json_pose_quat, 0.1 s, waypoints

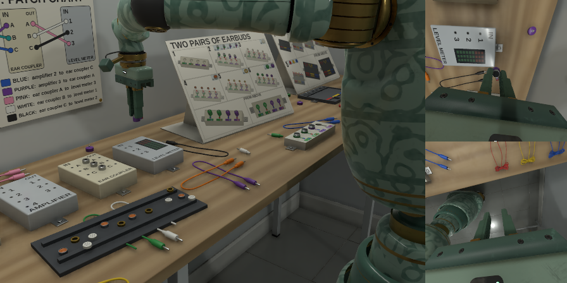R 308 -414 193, 1 1 -100, 26 -97 -1, 25. L 580 383 103, 0 1 -100, 100 7 0, 16. Base. Camera -366 832 405, 76 -55 -35, -59 -81 0
{"right": {"position": [0.308, -0.414, 0.193], "rotation": [0.006, -0.991, -0.130, -0.005], "gripper": 0.025}, "left": {"position": [0.580, 0.383, 0.103], "rotation": [0.004, -0.681, -0.732, -0.004], "gripper": 0.016}, "base": [0.000, 0.000, 0.000]}

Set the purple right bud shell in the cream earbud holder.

{"left": {"position": [0.517, 0.283, 0.103], "rotation": [0.006, -0.813, -0.583, 0.000], "gripper": 0.012}}
